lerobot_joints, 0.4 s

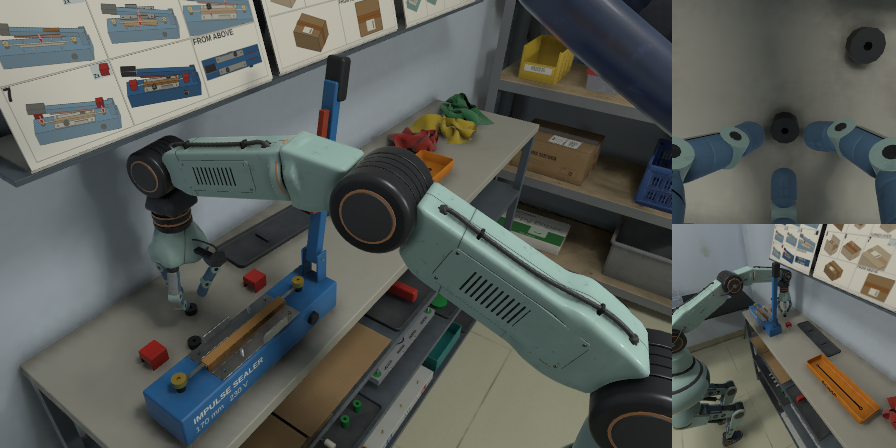R joints -10 47 45 -2 77 -54, 635 108 886, 0 0 -100, 45 89 0, 30, tips 0 -23 146, 20 12 147, -21 12 147. Torso joints 165. Base. Camera 51 498 1489, 47 -68 -57, -82 -58 1
{"j1.pos": -9.6, "j2.pos": 46.9, "j3.pos": 45.1, "j4.pos": -1.7, "j5.pos": 77.1, "j6.pos": -53.7, "grip.pos": 21, "thumb_x.pos": 0.0, "thumb_y.pos": -23.0, "thumb_z.pos": 146.5, "index_x.pos": 19.9, "index_y.pos": 11.7, "index_z.pos": 146.6, "middle_x.pos": -20.5, "middle_y.pos": 11.7, "middle_z.pos": 147.1, "t1.pos": 165.2, "forward.pos": 0.0, "left.pos": 0.0, "turn_left.pos": 0.0}

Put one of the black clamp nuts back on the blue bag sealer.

{"j1.pos": -9.6, "j2.pos": 47.6, "j3.pos": 47.9, "j4.pos": -1.7, "j5.pos": 73.6, "j6.pos": -53.5, "grip.pos": 21, "thumb_x.pos": 0.0, "thumb_y.pos": -22.6, "thumb_z.pos": 146.1, "index_x.pos": 19.3, "index_y.pos": 11.3, "index_z.pos": 146.7, "middle_x.pos": -20.8, "middle_y.pos": 11.9, "middle_z.pos": 147.3, "t1.pos": 165.2, "forward.pos": 0.1, "left.pos": 0.0, "turn_left.pos": 0.0}
